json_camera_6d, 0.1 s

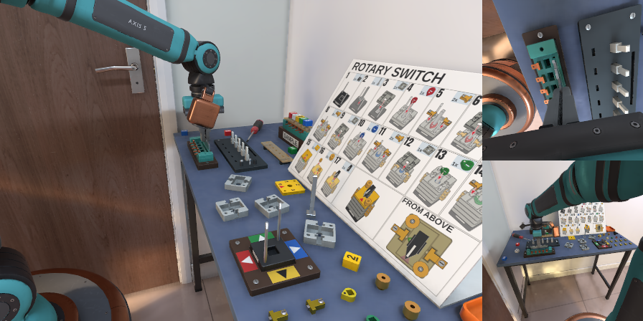R -108 -71 854, 0 91 41, 95 -13 28, 3. Camera 1119, 0 -91 -40
{"arm": {"position": [-0.108, -0.071, 0.854], "rotation": [-0.309, -0.384, 0.870, 0.951, -0.129, 0.281], "gripper": 0.003}}

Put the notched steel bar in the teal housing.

{"arm": {"position": [-0.109, -0.068, 0.855], "rotation": [-0.309, -0.385, 0.869, 0.951, -0.129, 0.281], "gripper": 0.000}}
